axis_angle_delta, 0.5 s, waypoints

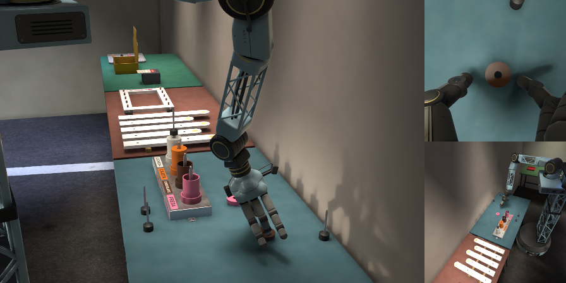R 621 -158 840, 36 -12 -93, -30 -95 0, 83, tips 0 -54 176, 30 124 157, 0 52 178, -30 125 157. Camera -91 -1154 1576, 44 81 -37, 88 -48 1

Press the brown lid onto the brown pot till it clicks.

position: 0.1 -0.9 -0.6; rotation: -0.92 -0.11 -0.38 0.2; gripper: 7.8; thumb: 0.0 0.3 0.0; index: 0.0 0.0 0.0; middle: 0.0 -0.3 0.0; ring: 0.0 0.0 0.0
